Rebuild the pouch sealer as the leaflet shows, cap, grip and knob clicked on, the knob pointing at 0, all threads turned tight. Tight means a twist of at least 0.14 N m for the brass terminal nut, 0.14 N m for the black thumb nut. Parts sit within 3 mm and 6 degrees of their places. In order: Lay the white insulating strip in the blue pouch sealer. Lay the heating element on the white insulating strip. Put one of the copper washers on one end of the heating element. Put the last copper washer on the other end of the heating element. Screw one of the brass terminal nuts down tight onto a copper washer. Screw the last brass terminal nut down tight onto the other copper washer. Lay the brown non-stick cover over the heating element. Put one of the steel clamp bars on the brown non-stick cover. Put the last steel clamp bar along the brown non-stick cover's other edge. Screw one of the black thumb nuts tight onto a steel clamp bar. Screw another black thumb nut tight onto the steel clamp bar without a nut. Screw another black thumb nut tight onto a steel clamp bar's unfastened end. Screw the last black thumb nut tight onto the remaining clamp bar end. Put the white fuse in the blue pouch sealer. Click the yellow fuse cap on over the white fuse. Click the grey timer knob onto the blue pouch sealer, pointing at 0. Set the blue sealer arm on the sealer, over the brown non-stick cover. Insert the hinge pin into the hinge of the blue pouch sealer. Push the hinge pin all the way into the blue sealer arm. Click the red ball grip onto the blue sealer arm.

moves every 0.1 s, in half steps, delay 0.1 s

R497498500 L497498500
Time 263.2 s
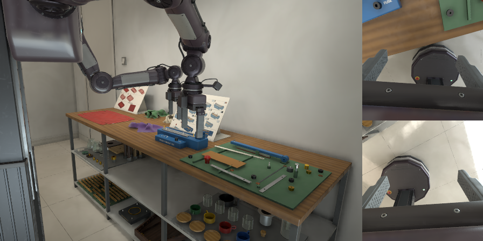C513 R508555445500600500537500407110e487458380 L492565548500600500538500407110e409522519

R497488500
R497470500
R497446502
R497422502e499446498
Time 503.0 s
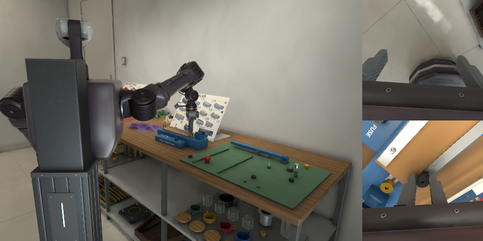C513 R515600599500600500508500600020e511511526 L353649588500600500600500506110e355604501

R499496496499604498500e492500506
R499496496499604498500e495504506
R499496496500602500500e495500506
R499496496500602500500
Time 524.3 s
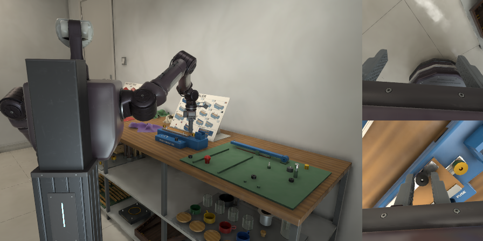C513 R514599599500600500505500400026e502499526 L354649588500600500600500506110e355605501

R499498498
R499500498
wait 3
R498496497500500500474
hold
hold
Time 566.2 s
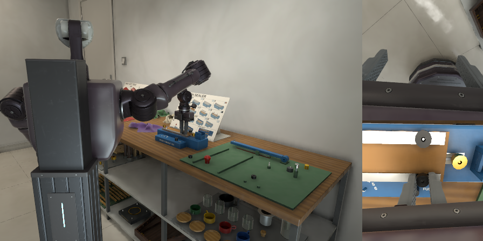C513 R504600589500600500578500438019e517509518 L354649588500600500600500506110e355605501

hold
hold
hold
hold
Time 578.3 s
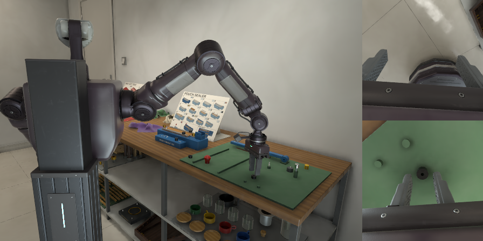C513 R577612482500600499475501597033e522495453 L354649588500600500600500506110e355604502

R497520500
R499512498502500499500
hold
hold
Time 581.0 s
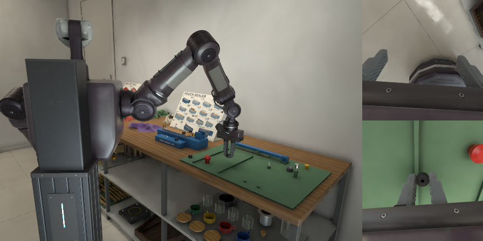C513 R552602512500600500419500559020e517486461 L353649588500600500600500506110e355605502

R454492553502464499500e515512511
R454492553500464500500e510506525
R453494554500464500500e509502533
R453494554500466500500
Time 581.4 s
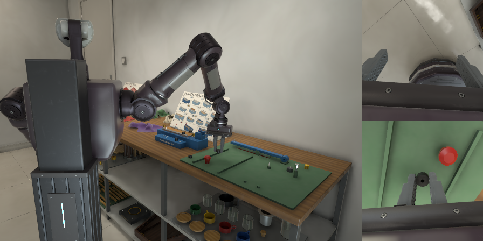C513 R541601526500600500405500532020e519488465 L354649588500600500600500506110e355604501

R454492553501464502500
R454492553501464502500
R454492553500464500500
R454494553500464500500
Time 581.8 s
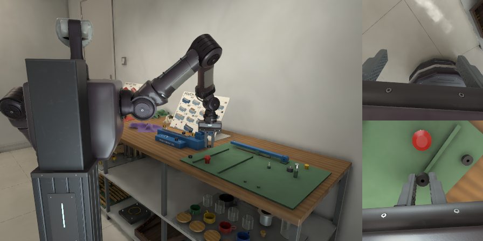C513 R532600536500600499400500508020e520488473 L354649588500600500600500506110e355604501

R453494554503464500500
R453492554503464500500
R454492553500464500500
R454492553500464500500
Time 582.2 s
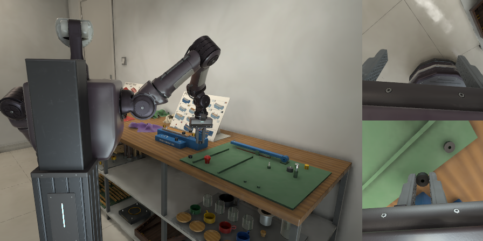C513 R521599550500600500403500477020e519488483 L354649588500600500600500506110e355604501

R453492554500464500500e498510551
R454492553500464500500e498512551
R454492553501464502500
R454492553503464500500e483504555
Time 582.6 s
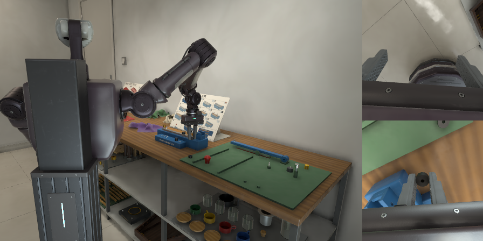C513 R512597561500600500411500454020e517489494 L354649588500600500600500506110e355604501

R454492553502464499500e489514553
R454492553500464500500e490520554
R454492553501464502500e484516556
R454494553501466502500e481514556
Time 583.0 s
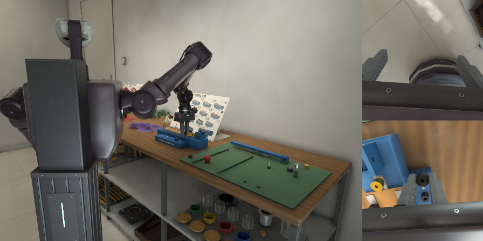C513 R502596573500600500427500431020e514492505 L354649588500600500600500506110e355605501

R455494550500468500500e482518553
R460494544502468499500e484522549
R467492536502474499500e485520541
R474494529501480502500e488516534
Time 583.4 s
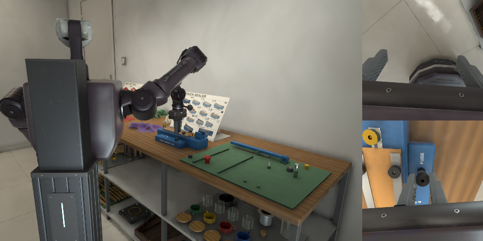C513 R493595584500600500446500416020e511496514 L353649588500600500600500506110e355605501

R483496515501488502500e491510521
Re494504512
hold
hold
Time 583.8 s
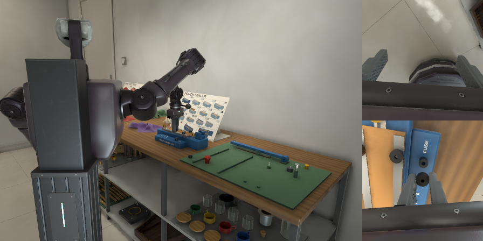C513 R492595585500600500449500414020e511497516 L354649588500600500600500506110e355604501

R499498498
B506502500
B517507501
R497500502499500498500 B528511501
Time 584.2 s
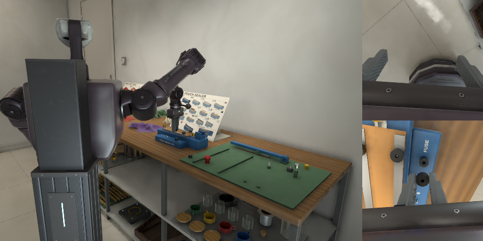C513 R491595587499600501449500414020e509497519 L352648591500600500600500506110e354604504

B537515501
B542517501
B542517501
B539515501
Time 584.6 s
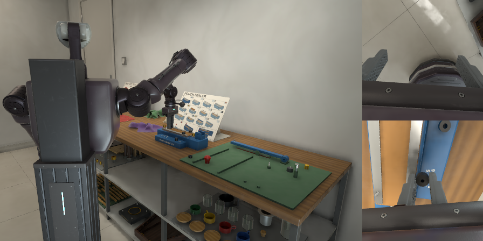C513 R481595606500600500450500414020e500497537 L343649608500600500600500507110e345604521

B532512500
B523509500
B511505500
hold
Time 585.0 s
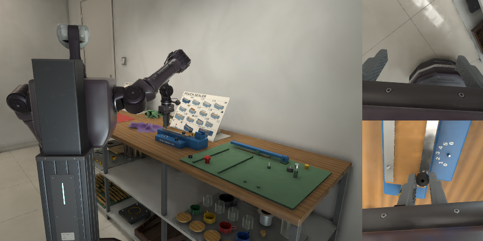C513 R476595616500600500450500414020e496497547 L338649619500600499600500507110e341605531

hold
hold
hold
hold
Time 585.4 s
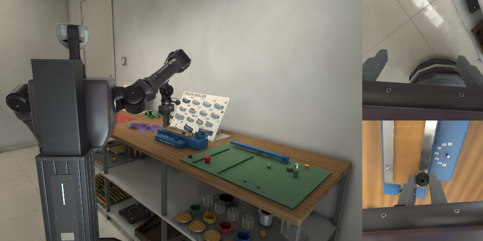C513 R477595615500600500450500414020e496497546 L339649618500600500600500507110e341604531

hold
hold
hold
hold
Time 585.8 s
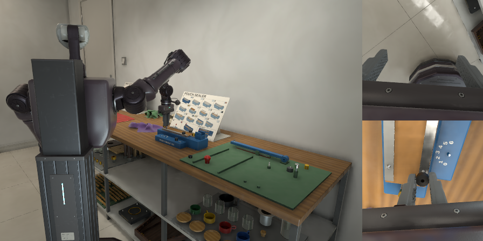C513 R477595615500600500450500414020e496497547 L339649618500600500600500507110e341604531

R499500496
hold
R499504496
R499508496
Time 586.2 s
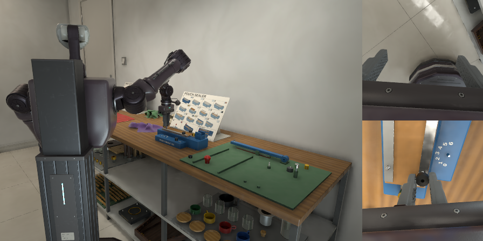C513 R477596615500600500450500414020e496497546 L339649618500600500600500507110e341604531

R499510496
R499510498
R499512498
R499510498
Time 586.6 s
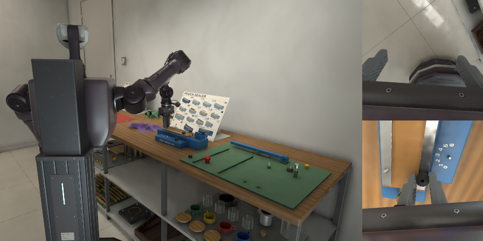C513 R477599615500600500450500414020e496498547 L339649618500600500600500507110e341604531

R499506498
hold
hold
R499502498500544500500
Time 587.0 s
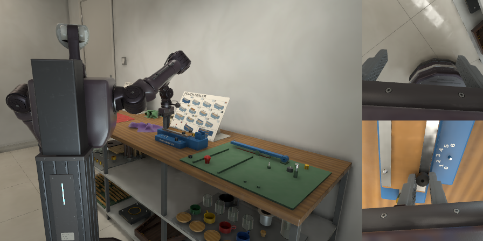C513 R477599615500600500450500414020e496498548 L339649618500600500600500507110e341604531

R499502498500588500500
R499502498500602500500
R499502498502604499500
R499502498502606499500e514526505
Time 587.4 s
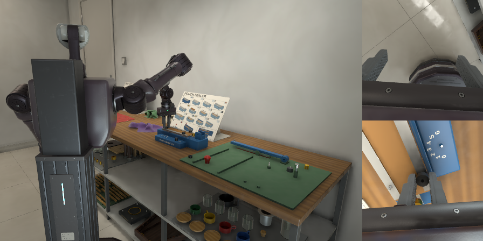C513 R477599615500600500403500477020e499502547 L339649618500600500600500507110e341604531

R498502497500606500500
R498502497500604500500
R498502497500604500500
R498502497500606500500e499506506
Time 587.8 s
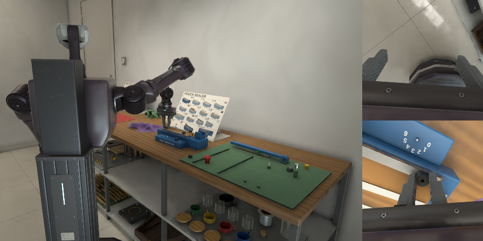C513 R477599615500600500410500544020e502506548 L339649618500600500600500507110e341605531

R498502497500604500500
R498502497500604500500e495500506
R498502497500606500500
R498502497500606500500e495500506
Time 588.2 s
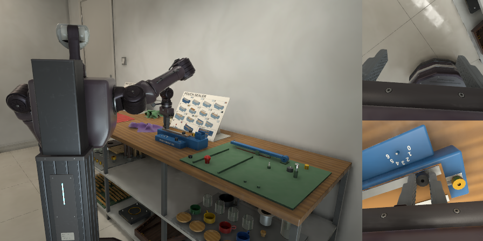C513 R477599615500600500468500595020e502506548 L339649618500600500600500507110e341605531

R498502497500604500500
R498502497500604500500e495500506
R498502497500604500500
R498502497500604500500e498504507
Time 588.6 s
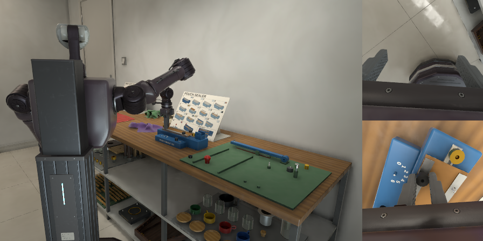C513 R477599615500600500552500585020e502506548 L339649618500600500600500507110e341605531

R498502497500606500500e495498506
R498502497500606500500
R498502497500604500500e495500506
R499502498500604500500
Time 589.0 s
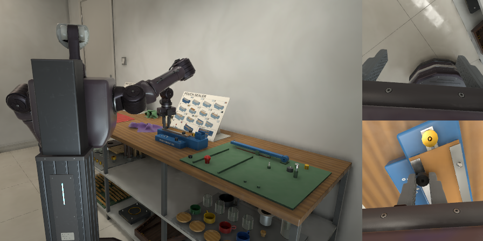C513 R477599615500600500595500532020e502506548 L339649618500600500600500507110e341604531

R499502498500604500500e495500506
R499502498500606500500
R499502498502598499500
R499502498500562500500
